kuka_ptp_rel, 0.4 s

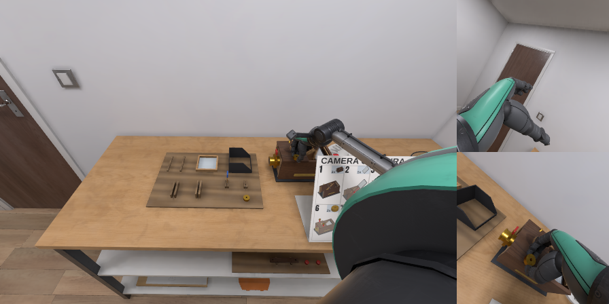R joints -10 56 11 89 43 -54 24, 433 -564 144, -1 0 -100, 89 -45 -1, 18, tips 14 28 124, 24 61 125, 7 61 126, -10 40 60, -21 40 54. L joints 21 44 54 115 82 -73 47, 381 459 682, 69 -71 -15, -69 -58 -44, 96, tips 15 12 123, 21 -106 124, 4 -106 125, -13 -107 122, -28 -104 102. Torso joints 420. Base. Head -30 41. Camera 76 -42 667, 65 -37 -66, -50 -87 0

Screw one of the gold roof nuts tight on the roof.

R: PTP_REL {A1 15.15, A2 -10.45, A3 -7.77, A4 -1.90, A5 -28.75, A6 -26.83, A7 40.12}
R: GRIP(3.0)
R: SET_thumb({thumb_x 1.1, thumb_y 1.1, thumb_z 0.6})
R: SET_ring({ring_x 0.1, ring_y 0.5, ring_z -1.0})
R: SET_little({little_x -0.9, little_y 1.2, little_z -2.3})
L: PTP_REL {A1 -0.01, A2 0.01, A3 -0.07, A4 0.08, A5 -0.05, A6 0.04, A7 0.08}
